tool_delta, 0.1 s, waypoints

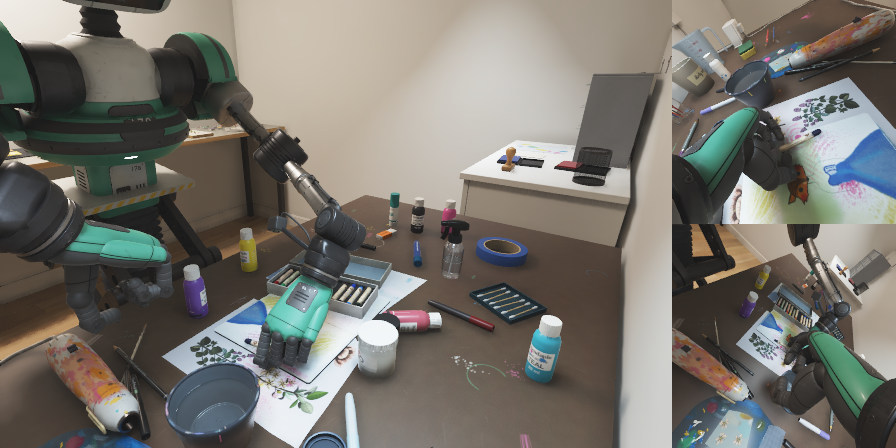R -229 252 346, 0 100 1, 50 0 87, 10, tips 17 29 106, 18 65 108, 6 43 74, -10 41 66, -21 39 60. L -91 406 455, -21 97 9, 42 1 91, 12, tips 18 -28 106, 18 -65 108, 6 -44 72, -9 -39 63, -21 -39 57. Base. Camera 406, 0 37 93, 100 0 0

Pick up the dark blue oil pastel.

R501501500500500502501t500499500i499501500m500500501r500500500l500499500 L500501500500500500505t499506501i499495500m500500500r500499502l500500502 B501499500
